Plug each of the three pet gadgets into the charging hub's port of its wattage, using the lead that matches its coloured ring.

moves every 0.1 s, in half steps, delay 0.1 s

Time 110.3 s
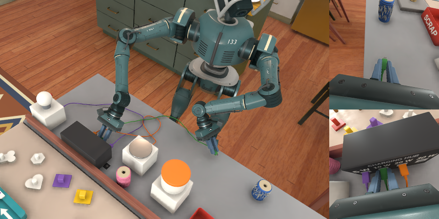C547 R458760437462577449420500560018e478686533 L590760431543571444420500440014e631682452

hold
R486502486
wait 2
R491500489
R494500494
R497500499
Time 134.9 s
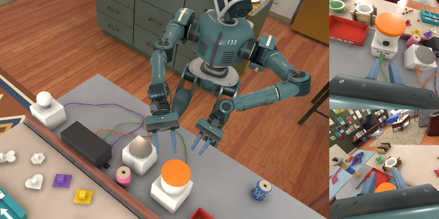C547 R525688377518539410402518489044e521676501 L559730409455570445423500563027e653665453

hold
hold
hold
hold
hold
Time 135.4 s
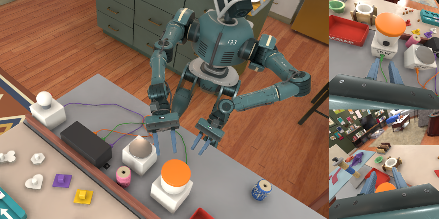C547 R525687377518539410402518489044e521676501 L559730409455570445423500563027e653665453

hold
hold
hold
hold
hold
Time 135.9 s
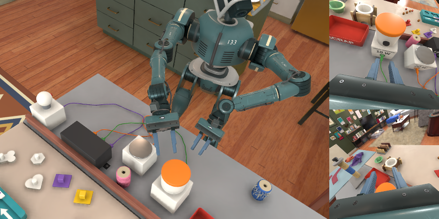C547 R525687377518539410402518489044e521676501 L559730409455570445423500563027e653665453

done
